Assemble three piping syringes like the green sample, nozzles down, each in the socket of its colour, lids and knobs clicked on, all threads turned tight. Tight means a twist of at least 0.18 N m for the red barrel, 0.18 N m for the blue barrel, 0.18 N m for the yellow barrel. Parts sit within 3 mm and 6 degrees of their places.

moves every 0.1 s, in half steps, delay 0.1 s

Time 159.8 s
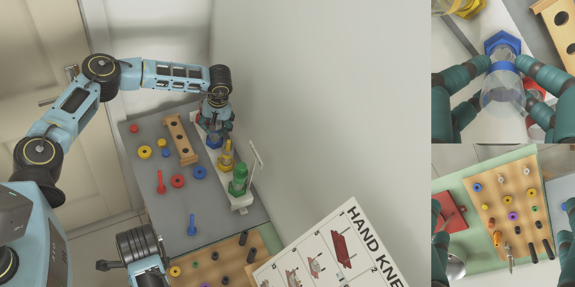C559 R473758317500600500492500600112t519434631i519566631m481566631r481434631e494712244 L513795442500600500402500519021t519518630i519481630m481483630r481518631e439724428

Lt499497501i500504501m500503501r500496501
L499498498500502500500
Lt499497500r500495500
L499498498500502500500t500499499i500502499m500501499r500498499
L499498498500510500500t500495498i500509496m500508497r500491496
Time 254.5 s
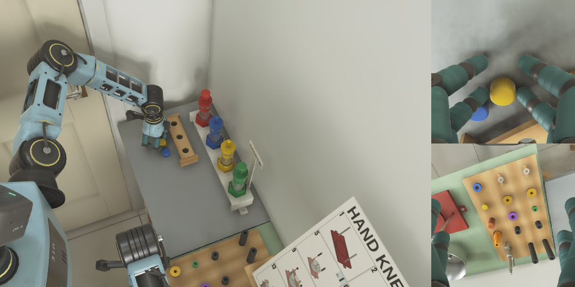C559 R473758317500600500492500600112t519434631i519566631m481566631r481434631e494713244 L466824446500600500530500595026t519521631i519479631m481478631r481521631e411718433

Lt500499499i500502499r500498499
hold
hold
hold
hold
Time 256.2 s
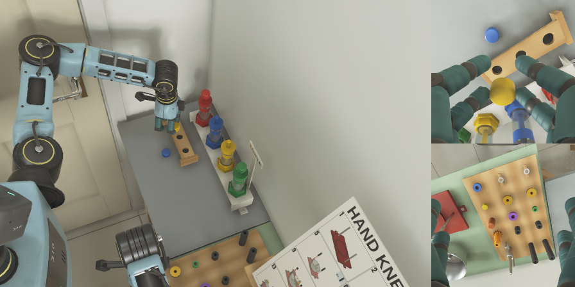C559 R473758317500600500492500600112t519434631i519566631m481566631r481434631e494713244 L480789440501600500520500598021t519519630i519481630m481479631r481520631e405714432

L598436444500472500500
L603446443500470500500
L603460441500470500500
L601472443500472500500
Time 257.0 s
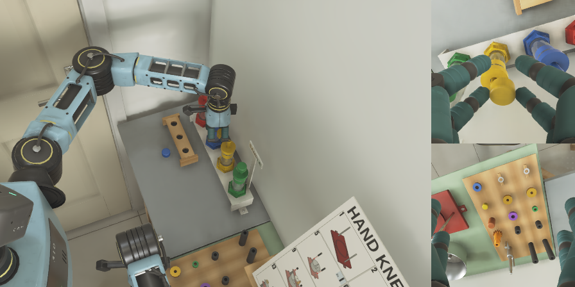C559 R473758317500600500492500600112t519434631i519566631m481566631r481434631e494713244 L513774422499600500489500599021t519519630i519481630m481479631r481520631e437720429

L511516491
Le507496498
hold
hold
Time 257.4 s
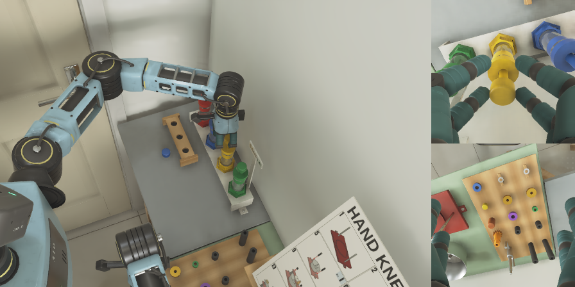C559 R473758317500600500492500600112t519434631i519566631m481566631r481434631e494713244 L517777420500600500488500599021t519519630i519481630m481479631r481520631e441721428

hold
hold
L498502499
L498504499
L498506499
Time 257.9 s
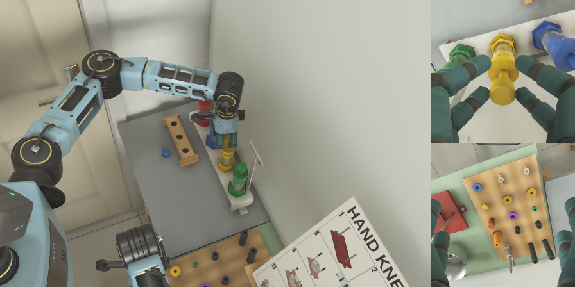C559 R473758317500600500492500600112t519434631i519566631m481566631r481434631e494713244 L517777420500600500488500599021t519519630i519481630m481479631r481520631e441720428

L499508498
L499508498
L497508497
L497506497
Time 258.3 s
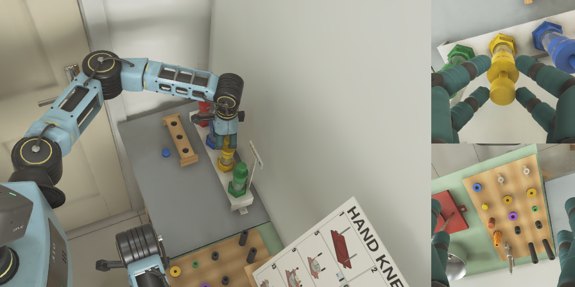C559 R473758317500600500492500600112t519434631i519566631m481566631r481434631e494713244 L518778420500600500488500599021t519519630i519481630m481479631r481520631e441721428

hold
hold
hold
hold
Lt500502501i500498501m500500499r500501500
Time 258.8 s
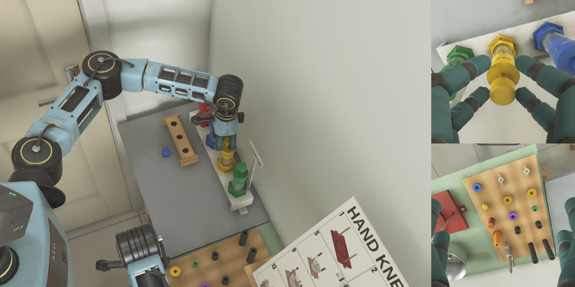C559 R473758317500600500492500600112t519434631i519566631m481566631r481434631e494713244 L517779420500600500488500599021t519519630i519481630m481479631r481520631e441721428

Lt500505501i500495501m500497500r500503500
Lt500507501i500493501m500496500r500505501
Lm500496500
L498494499t500503500r500503500
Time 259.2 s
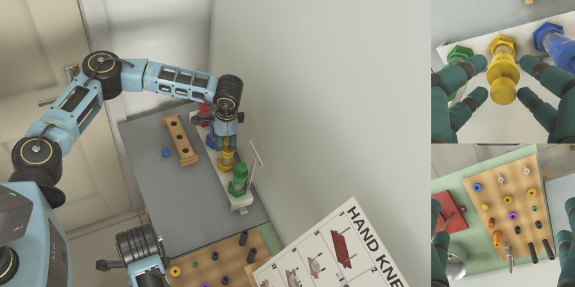C559 R473758317500600500492500600112t519434631i519566631m481566631r481434631e494713244 L517779420500600500488500599031t519524631i519477631m481476631r481524631e441721428

L498482499
L498468499
L496466507
L495472517
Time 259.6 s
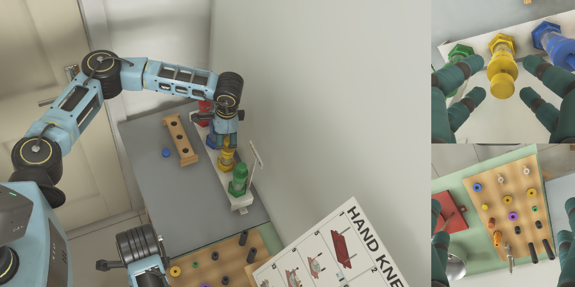C559 R473758317500600500492500600112t519434631i519566631m481566631r481434631e494713244 L517776421500600500488500599035t519526631i519474631m481474631r481526631e441721428

L493484529
L494494534
L497504524
L497510511
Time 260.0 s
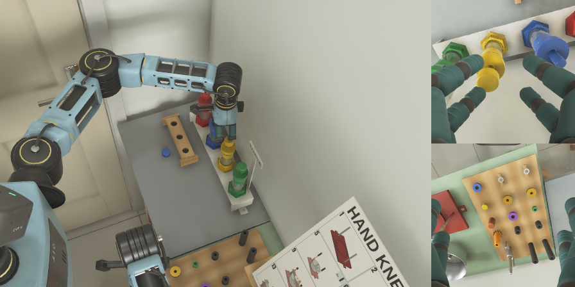C559 R473758317500600500492500600112t519434631i519566631m481566631r481434631e494713244 L517774426500600500488500599035t519526631i519474631m481474631r481526631e440720428

L498518501
L497522497
L497524497
L496524499
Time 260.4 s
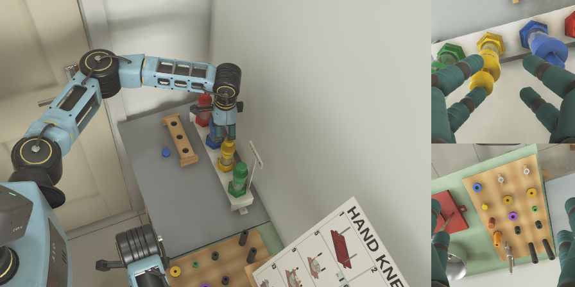C559 R473758317500600500492500600112t519434631i519566631m481566631r481434631e494713244 L517777426500600500488500599035t519526631i519474631m481475630r481526631e440720428

L498524501m500498502
hold
Lm500495503
Lm500495504
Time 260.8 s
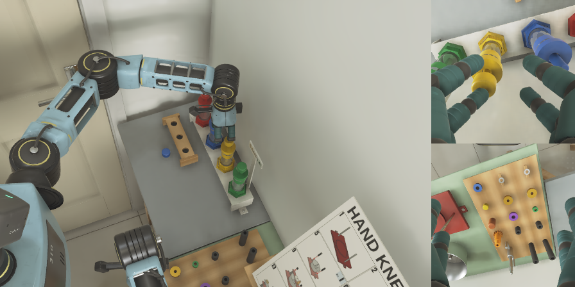C559 R473758316500600500492500600112t519434631i519566631m481566631r481434631e494713244 L517777426502600499488501599035t519526631i519474631m481477629r481526631e439721428

Lm500494504
L497516503t500504500i500496500m500489505r500504500
L497498503m500488505
L495476503m500487504
L478446504503498503500m500488503
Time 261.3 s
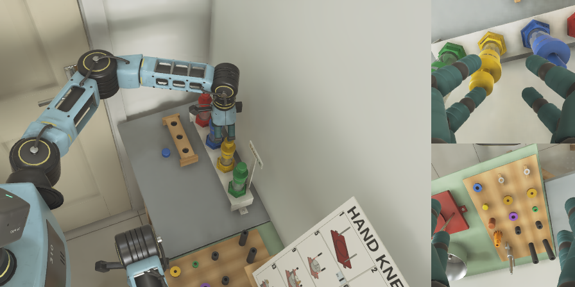C559 R473758316500600500492500600112t519434631i519566631m481566631r481434631e494713244 L516777427501600499488501599041t519529631i519472631m481472632r481529631e439721429

L455422505502496501500m500493501
L420434507502492501500m500503499
L394466512502490501500m500506498
L382506517499486502500
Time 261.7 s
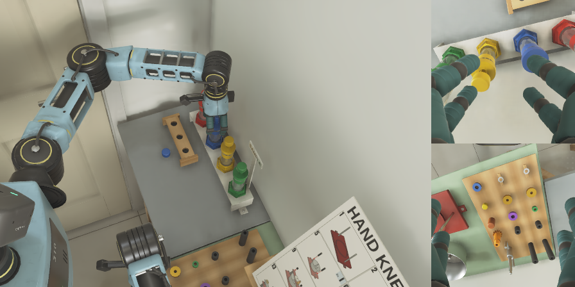C559 R473758317500600500492500600112t519434631i519566631m481566631r481434631e494713244 L508766428501600500485500599043t519530631i519471631m481466633r481529631e433718431

L384536519499486502500
L390560517499486504500
L400574514499488502500
L411588511498490501500
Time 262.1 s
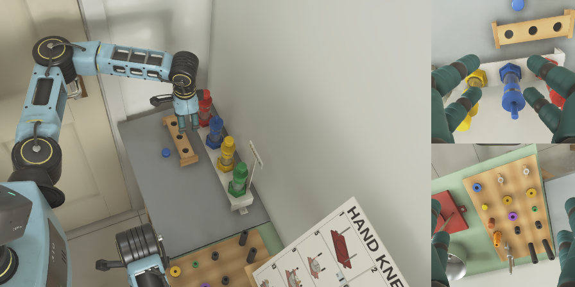C559 R473758317500600500492500600112t519434631i519566631m481566631r481434631e494713244 L489773432501600501477499597043t519530631i519471631m481470631r481529631e413715433

L424598510498490501500e447494495
L434606510e468498495
L446612507500494500500e486504498
L457614504
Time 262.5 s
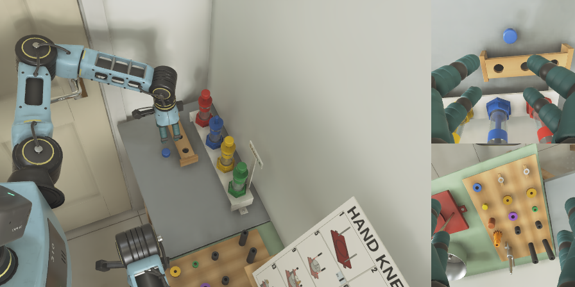C559 R473758317500600500492500600112t519434631i519566631m481566631r481434631e494713244 L476791434500600500472500596043t519530631i519471631m481470631r481529631e403713432

L468610503
L479598502
L485584500
L492564500
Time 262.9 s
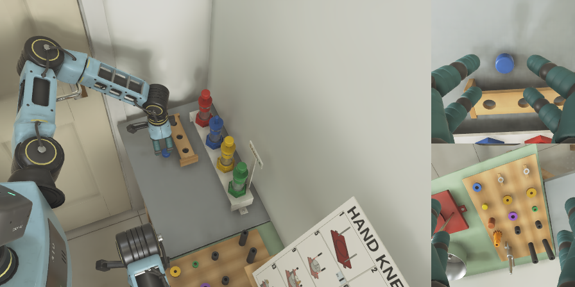C559 R473758317500600500492500600112t519434631i519566631m481566631r481434631e494713244 L471810434500600500470500596043t519530631i519471631m481470631r481529631e405715432

L494544498
L496524499
hold
hold
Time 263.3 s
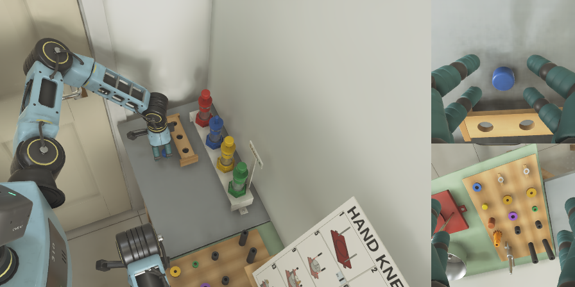C559 R473758317500600500492500600112t519434631i519566631m481566631r481434631e494713244 L470818435500600500470500596043t519530631i519471631m481470631r481529631e408717432

hold
L499514498t500494500i500506500m500507500r500494500
L499528498t500498500i500502500m500503500r500498500
L498532499t500498499i500503499m500504499r500497499
L498526499t500495500i500505500m500506500r500495500
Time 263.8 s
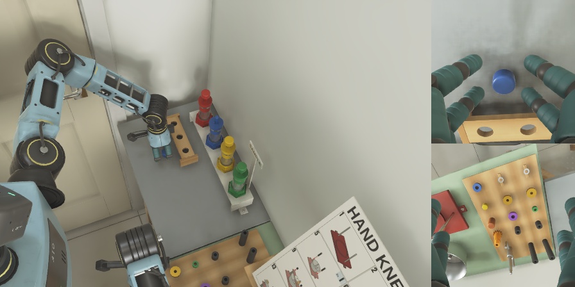C559 R473758317500600500492500600112t519434631i519566631m481566631r481434631e494713244 L470821435500600500470500596037t519526631i519474631m481473632r481527631e410718433

L498516499t500495500r500496500
L497510497m500505500r500496500
Lt500495500i500505500m500505500r500496500
Lr500496500
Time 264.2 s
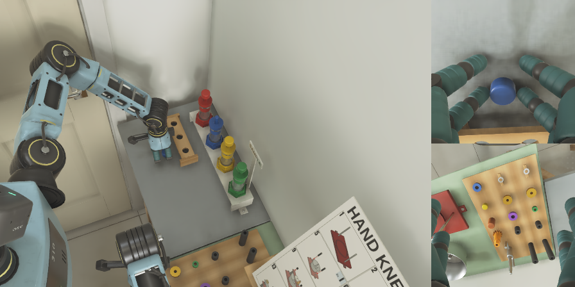C559 R473758317500600500492500600112t519434631i519566631m481566631r481434631e494713244 L470825435500600500470500596028t519522631i519478631m481479631r481523631e412719433

Lt500499500i500501500m500502500r500500501
Li500501500m500503499r500499500
Li500501499r500498499
Lr500498499
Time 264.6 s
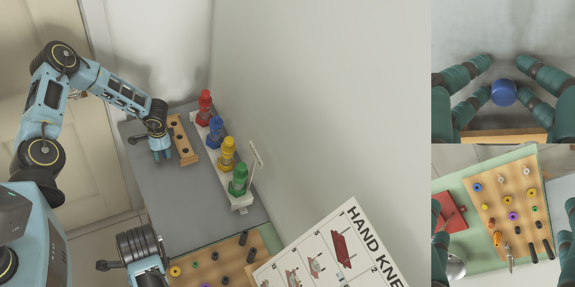C559 R473758317500600500492500600112t519434631i519566631m481566631r481434631e494713244 L470825435500600500470500596023t519520631i519481631m481480632r481522631e412719433

hold
L499496498
L501488498
L501472498
L502448499
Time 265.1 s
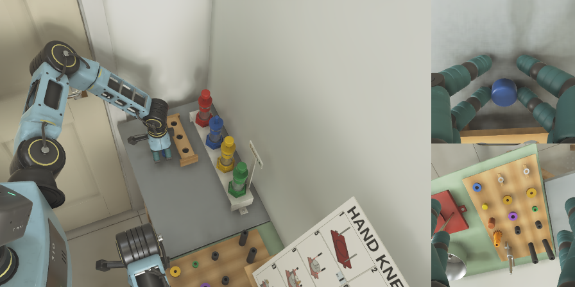C559 R473758317500600500492500600112t519434631i519566631m481566631r481434631e494713244 L470824435500600500470500596022t519520631i519482630m481481631r481522631e412719433

L504424499
L513402500500498500500
L521388500
L531382501
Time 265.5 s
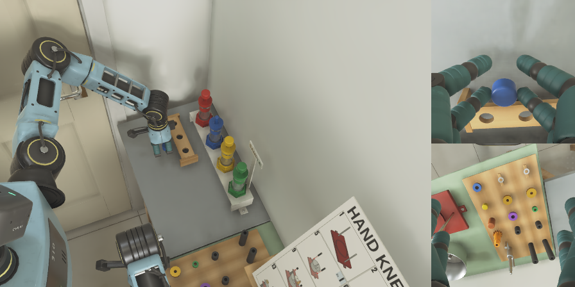C559 R473758317500600500492500600112t519434631i519566631m481566631r481434631e494713244 L471813435501600500470500595022t519520631i519482630m481481631r481522631e407715432

L543382504499498502500e496500501
L555386506499496502500
L565392507
L577402507500494500500
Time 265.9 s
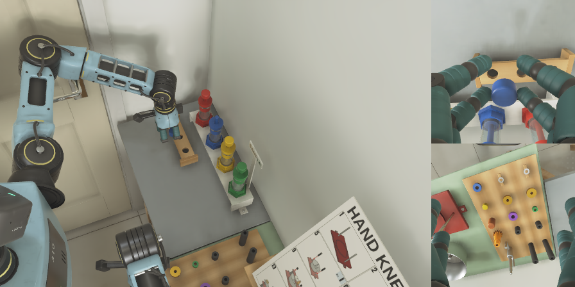C559 R473758317500600500492500600112t519434631i519566631m481566631r481434631e494713244 L478793436500600500469500595022t519520631i519482630m481481631r481522631e405714432

L588414508500494500500
L597430510500492500500
L602448510500492500500
L593470509
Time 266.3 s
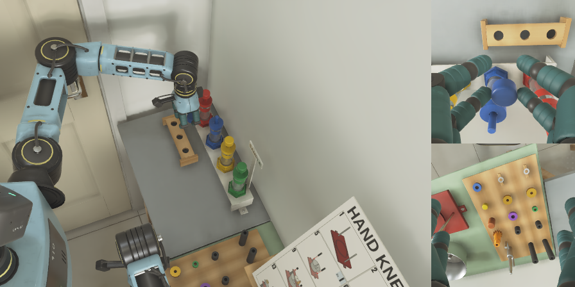C559 R473758317500600500492500600112t519434631i519566631m481566631r481434631e494713244 L493777438500600500465500594022t519520631i519482630m481481631r481522631e416717433

L579490507502496499500e583508487
L553508503e558506488
L531518501502498499500e536502492
L513516500
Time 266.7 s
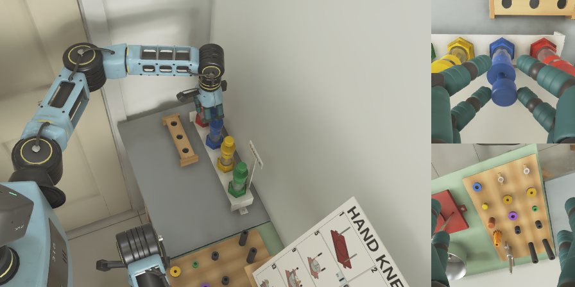C559 R473758317500600500492500600112t519434631i519566631m481566631r481434631e494713244 L507775440499600500462500593022t519520631i519482630m481481631r481522631e431719431

hold
hold
hold
L499500498
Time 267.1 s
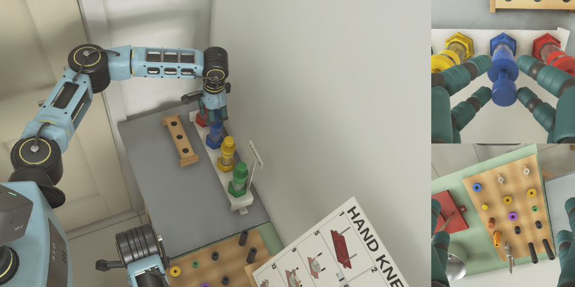C559 R473758317500600500492500600112t519434631i519566631m481566631r481434631e494713244 L509777440500600500462500592022t519520631i519482630m481481631r481522631e433719431

L499502496
L497506495
L497510497
L497510497
L498510499
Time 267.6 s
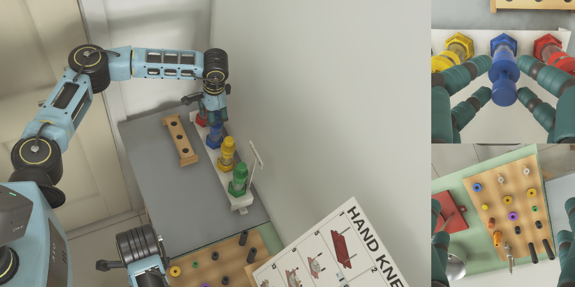C559 R473758317500600500492500600112t519434631i519566631m481566631r481434631e494713244 L509778440500600500462500592022t519520631i519482630m481481631r481522631e433719431

L499506498
L499504498
hold
hold
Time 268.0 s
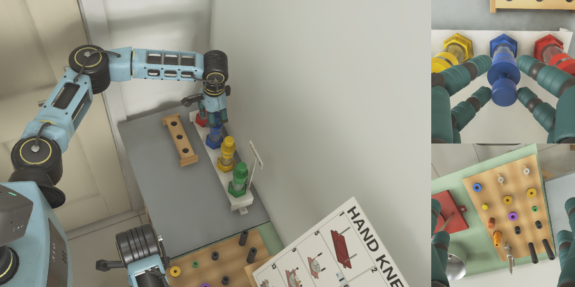C559 R473758317500600500492500600112t519434631i519566631m481566631r481434631e494713244 L509780440500600500462500592022t519520631i519482630m481481631r481522631e433719431

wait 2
L496498499500502500500t500501500i500498501m500500499r500499500
Lt500504500i500494501m500496500r500502500
L499496498500500500500t500506500i500493501m500494500r500504500
L499496498i500494500m500494500
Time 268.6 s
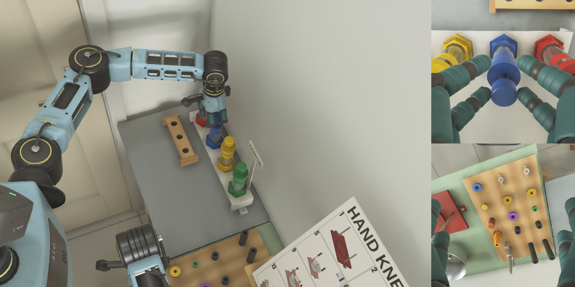C559 R473758317500600500492500600112t519434631i519566631m481566631r481434631e494713244 L509780440500600500463500593025t519521631i519480631m481480631r481522631e433719431

L499494498i500496500m500496500
L497480497
L496466499
L494462507
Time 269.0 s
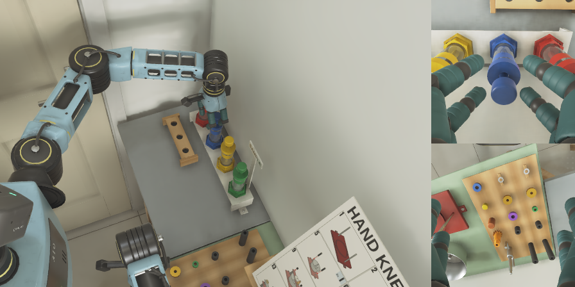C559 R473758317500600500492500600112t519434631i519566631m481566631r481434631e494713244 L509779440500600500462500593036t519526631i519474631m481474631r481526631e433719431

L490470518
L485482529
L484494533
L486504525
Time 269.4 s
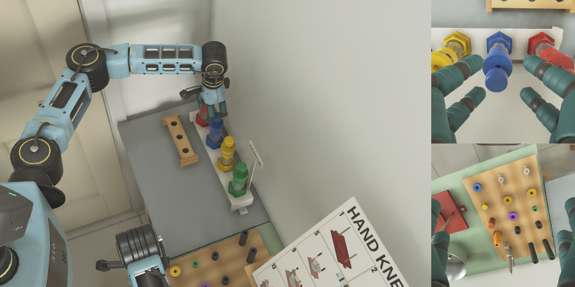C559 R473758317500600500492500600112t519434631i519566631m481566631r481434631e494713244 L508774443500600500462500593036t519526631i519474631m481474631r481526631e432718431

L492512512
L496518501
L499522498
L499522498
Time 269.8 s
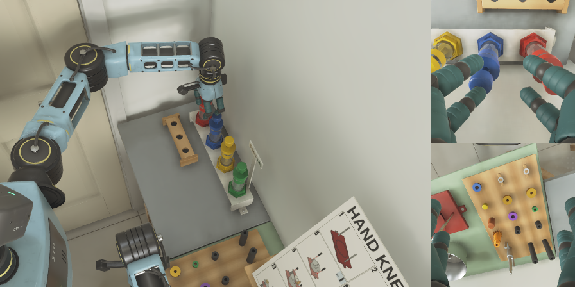C559 R473758317500600500492500600112t519434631i519566631m481566631r481434631e494713244 L507776446500600500462500593036t519526631i519474631m481474631r481526631e431719431

L496524499
L496524501
Lm500497502
Lm500496503
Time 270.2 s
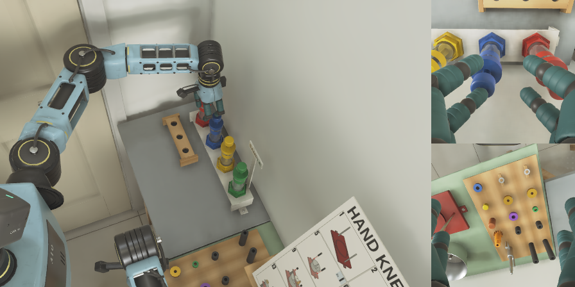C559 R473758316500600500492500600112t519434631i519566631m481566631r481434631e494713244 L507777445502600500462501593036t519526631i519474631m481477629r481526631e431719431

L497518503m500495504
Lm500494504
L497514503t500504500i500495500m500489504r500504500
L497496503m500487504
L494472500i500496500m500486504r500504500
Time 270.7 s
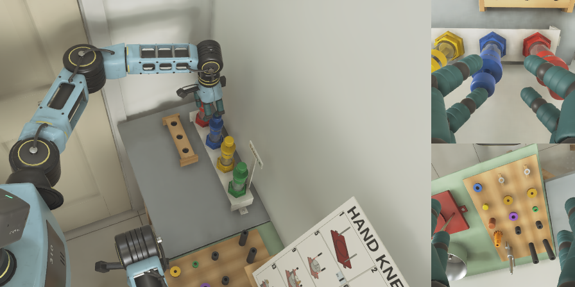C559 R473758316500600500492500600112t519434631i519566631m481566631r481434631e494713244 L507777445502600499462502593040t519528631i519472631m481475630r481528631e431719431

L472446483m500488503
L444428462t500501500m500495501
L415438443m500503499
L399462434m500506498
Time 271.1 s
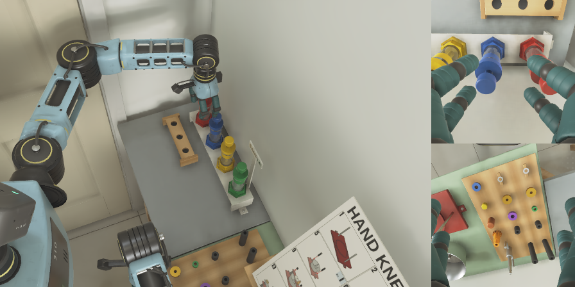C559 R474758317500600500492500600112t519434631i519566631m481566631r481434631e494713244 L501769443500600500462500593044t519530631i519470631m481463633r481530631e426717432

L404488438
L418504446498500501500
L443516462
L464522474
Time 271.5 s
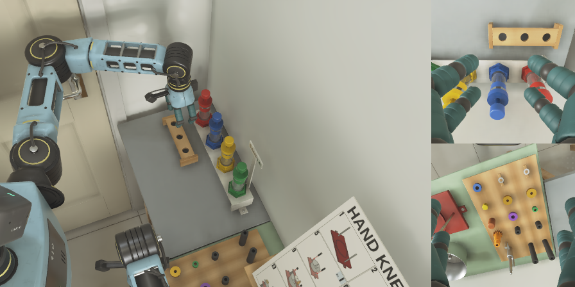C559 R473758317500600500492500600112t519434631i519566631m481566631r481434631e494713244 L486767433501600501462499593045t519530631i519470631m481469631r481530631e410715433

L481516486
hold
hold
hold
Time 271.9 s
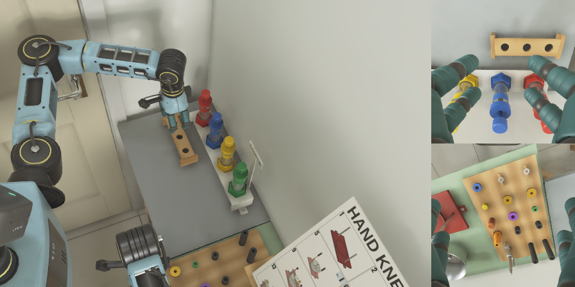C559 R473758317500600500492500600112t519434631i519566631m481566631r481434631e494713244 L483769431500600500462500593045t519530631i519470631m481469631r481530631e406714432

hold
hold
hold
hold
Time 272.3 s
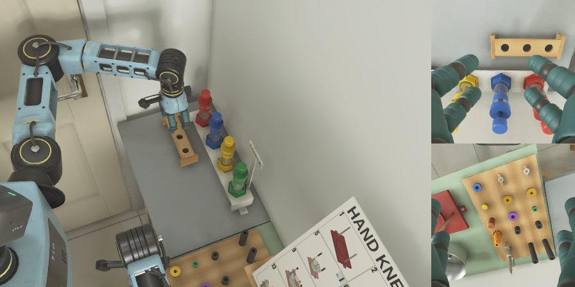C559 R473758317500600500492500600112t519434631i519566631m481566631r481434631e494713244 L483769431500600500462500593045t519530631i519470631m481469631r481530631e406714432

hold
hold
hold
hold
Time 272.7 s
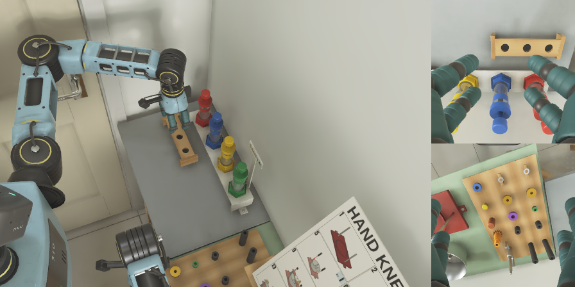C559 R473758317500600500492500600112t519434631i519566631m481566631r481434631e494713244 L483769431500600500462500593045t519530631i519470631m481469631r481530631e406714432

done
